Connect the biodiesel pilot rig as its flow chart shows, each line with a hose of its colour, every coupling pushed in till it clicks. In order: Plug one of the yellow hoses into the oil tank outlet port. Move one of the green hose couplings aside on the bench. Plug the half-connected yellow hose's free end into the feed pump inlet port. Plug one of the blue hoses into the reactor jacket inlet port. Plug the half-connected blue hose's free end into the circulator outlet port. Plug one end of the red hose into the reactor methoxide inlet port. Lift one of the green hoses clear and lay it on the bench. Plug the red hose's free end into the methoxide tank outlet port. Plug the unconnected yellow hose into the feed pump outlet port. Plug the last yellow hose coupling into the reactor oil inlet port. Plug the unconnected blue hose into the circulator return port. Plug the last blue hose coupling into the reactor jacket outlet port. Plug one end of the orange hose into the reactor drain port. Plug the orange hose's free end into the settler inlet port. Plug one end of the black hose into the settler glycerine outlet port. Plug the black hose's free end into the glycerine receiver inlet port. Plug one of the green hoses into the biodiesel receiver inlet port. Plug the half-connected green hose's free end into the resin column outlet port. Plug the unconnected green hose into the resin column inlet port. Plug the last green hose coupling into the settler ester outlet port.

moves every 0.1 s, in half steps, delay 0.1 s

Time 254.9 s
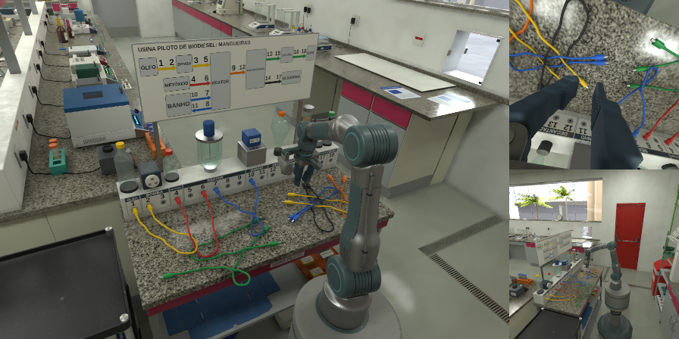C533 R554697521495599509410500456026e578598429

B503480500
B504465500
B506453500
B507444500
B508438500
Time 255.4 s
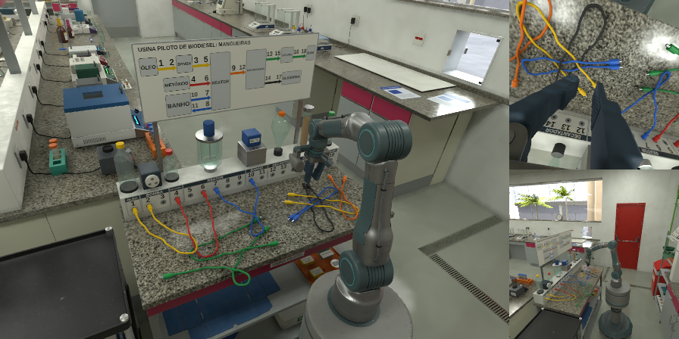C533 R568697528495599509410500456026e590598435

B508436500
R501498498 B508439499
B507445499
B505455500
B504468500
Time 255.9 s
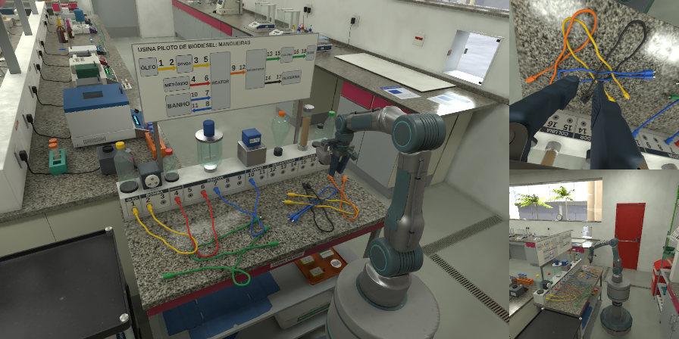C533 R596697542495599509410499456026e617598449

B502483500
hold
hold
hold
hold
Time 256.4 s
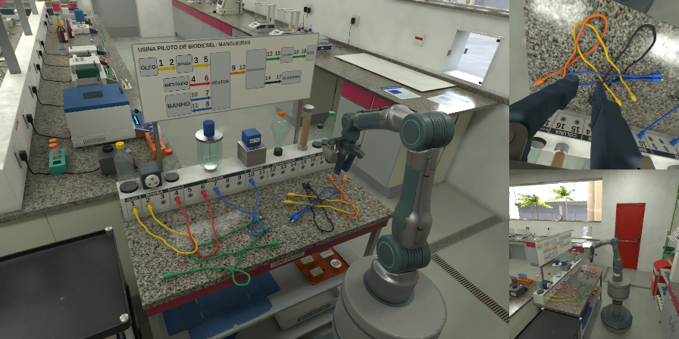C533 R601697545495599509410500456026e625598453

R500512491498490504494
R498530481496480504500
R498552470492468507500
R499568462488456509500
R500580457485448511500
